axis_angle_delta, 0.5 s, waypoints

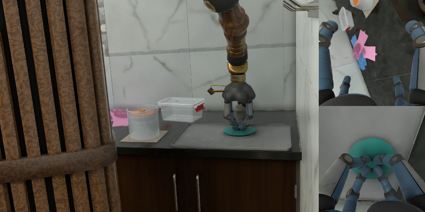R 317 -703 33, 0 0 -100, 32 -95 0, 18, tips 0 -18 179, 19 0 179, 0 19 178, -19 0 178. L 584 114 293, 4 -73 -68, -91 26 -32, 195, tips 0 110 179, 110 0 179, 0 -110 179, -110 0 179. Base. Camera -1054 -153 456, 96 -16 -21, -18 -98 -8

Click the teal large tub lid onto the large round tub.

right position: 1.6 4.8 6.2; rotation: -0.93 -0.31 -0.20 0.1; gripper: 0.3; thumb: 0.0 0.8 -0.4; index: -1.1 0.0 -0.6; middle: 0.0 -1.1 -0.5; ring: 1.1 0.0 -0.6
left position: 0.0 0.0 0.0; rotation: -0.69 -0.72 -0.01 0.1
base: 0.0 0.0 0.0
